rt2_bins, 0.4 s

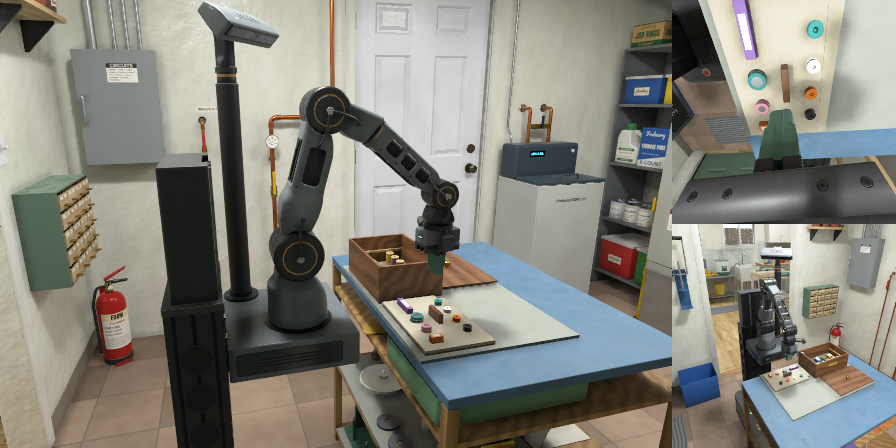R 408 -6 158, 0 0 -100, 99 11 0, 0. Base. Camera -107 -965 561, 25 93 -26, 96 -26 -1

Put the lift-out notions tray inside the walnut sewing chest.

0 130 123 76 128 128 108 184 128 128 128
